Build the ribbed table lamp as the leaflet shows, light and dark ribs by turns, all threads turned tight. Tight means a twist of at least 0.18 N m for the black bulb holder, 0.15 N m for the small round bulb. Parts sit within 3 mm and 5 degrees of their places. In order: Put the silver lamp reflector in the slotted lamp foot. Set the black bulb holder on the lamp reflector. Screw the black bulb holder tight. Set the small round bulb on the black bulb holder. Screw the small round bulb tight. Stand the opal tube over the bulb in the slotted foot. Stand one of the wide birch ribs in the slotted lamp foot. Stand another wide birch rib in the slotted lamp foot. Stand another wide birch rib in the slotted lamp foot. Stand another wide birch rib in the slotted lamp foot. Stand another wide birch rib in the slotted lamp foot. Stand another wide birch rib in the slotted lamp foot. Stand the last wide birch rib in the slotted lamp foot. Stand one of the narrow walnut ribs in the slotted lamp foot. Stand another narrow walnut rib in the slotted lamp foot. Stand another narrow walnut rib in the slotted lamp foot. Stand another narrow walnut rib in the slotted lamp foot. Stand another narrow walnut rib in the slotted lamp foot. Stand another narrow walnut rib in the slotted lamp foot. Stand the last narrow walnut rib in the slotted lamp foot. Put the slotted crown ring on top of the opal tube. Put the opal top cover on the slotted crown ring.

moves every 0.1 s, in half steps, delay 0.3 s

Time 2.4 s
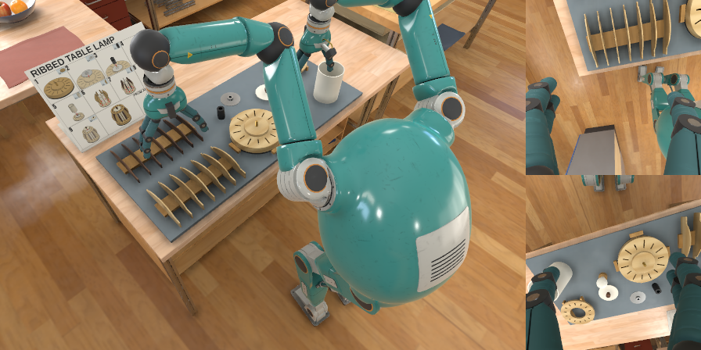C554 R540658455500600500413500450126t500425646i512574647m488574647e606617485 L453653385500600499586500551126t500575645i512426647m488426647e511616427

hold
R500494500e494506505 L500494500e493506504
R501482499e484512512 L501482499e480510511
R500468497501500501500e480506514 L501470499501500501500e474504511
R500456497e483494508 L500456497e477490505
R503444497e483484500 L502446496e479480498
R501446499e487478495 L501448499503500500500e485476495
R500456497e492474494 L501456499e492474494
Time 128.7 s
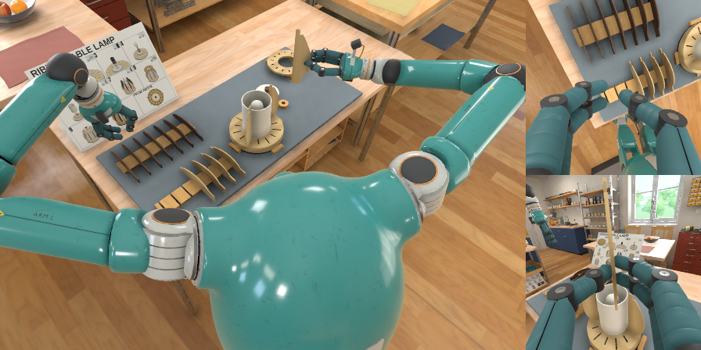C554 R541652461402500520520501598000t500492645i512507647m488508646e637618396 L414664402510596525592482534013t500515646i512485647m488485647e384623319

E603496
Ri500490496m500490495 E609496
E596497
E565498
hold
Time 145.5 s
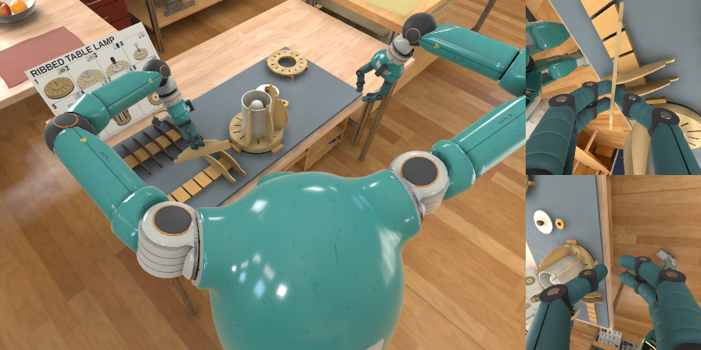C554 R581664443475595519567531432013t500484646i512515647m488515647e647611379 L456697422543587475466542584000t500508645i512492647m488492646e405634368

L500508522449418481500
L502508525447422476500
L505506529448424475500
L507502532444426470500
L508498534443428468500
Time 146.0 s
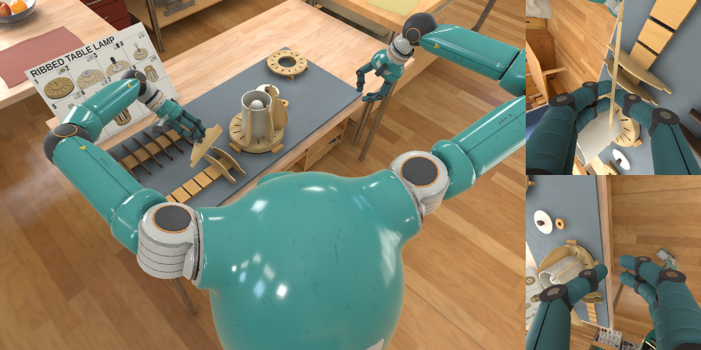C554 R581664443475595519567531432013t500484646i512515647m488515647e647611379 L456698428572567485434574511000t500508645i512492647m488492646e403641366

L510498536437432465500
L513494539434438462500
L515492541429446463500e507512505
L515492541425452462500
L515492543421458464500
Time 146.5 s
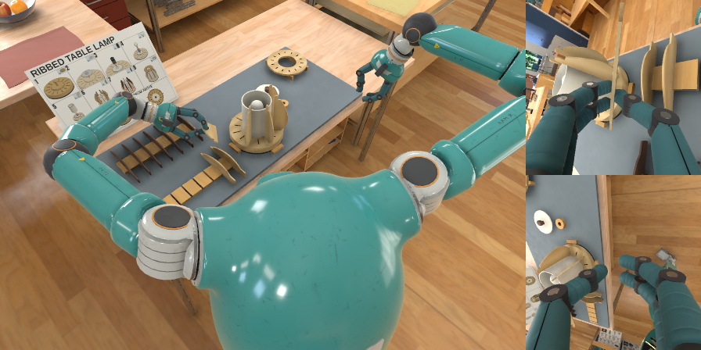C554 R581664443475595519567531432013t500484646i512515647m488515647e647611379 L459697439591540511477570433000t500508645i512492647m488492646e401649362

L519496542421464464500
L539498541440474471500
L559508535462484483500
L556522526483492493500
L542530516
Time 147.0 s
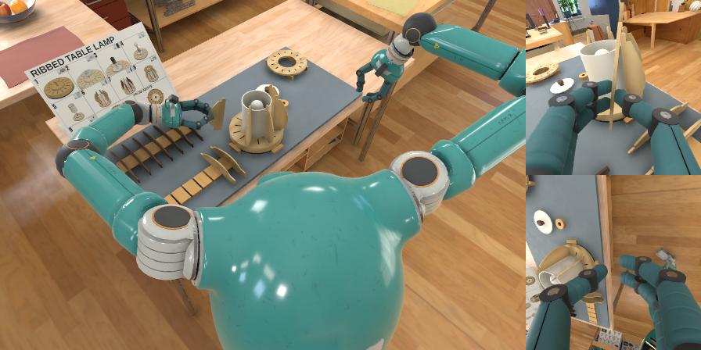C554 R581664443475595519567531432013t500484646i512515647m488515647e647611379 L464695451594523527526506404000t500508645i512492647m488492646e407651368

L521522506500500500500
hold
hold
hold
L500504500502496498500
